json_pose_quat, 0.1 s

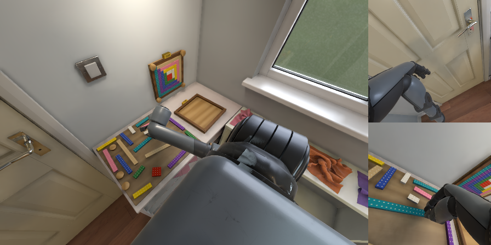R 514 -313 78, -1 0 -100, 93 -38 -1, 0, tips 17 41 124, 24 53 125, 6 51 124, -13 41 62. L 495 472 290, 0 0 -100, -100 0 0, 96, tips 17 13 122, 29 -106 123, 6 -107 125, -18 -107 121. Base. Head -50 51. Camera 99 -58 693, 40 -49 -78, -77 -64 0
{"right": {"position": [0.514, -0.313, 0.078], "rotation": [0.004, -0.830, -0.558, 0.005], "gripper": 0.000, "thumb": [0.017, 0.041, 0.124], "index": [0.024, 0.053, 0.125], "middle": [0.006, 0.051, 0.124], "ring": [-0.013, 0.041, 0.062]}, "left": {"position": [0.495, 0.472, 0.290], "rotation": [0.000, 0.707, -0.707, 0.000], "gripper": 0.096, "thumb": [0.017, 0.013, 0.122], "index": [0.029, -0.106, 0.123], "middle": [0.006, -0.107, 0.125], "ring": [-0.018, -0.107, 0.121]}, "base": [0.000, 0.000, 0.000], "head": [-0.878, 0.888]}

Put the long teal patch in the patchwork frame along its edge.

{"right": {"position": [0.514, -0.311, 0.078], "thumb": [0.017, 0.045, 0.122], "index": [0.024, 0.050, 0.124], "middle": [0.006, 0.049, 0.124], "ring": [-0.013, 0.041, 0.061]}, "head": [-0.876, 0.888]}
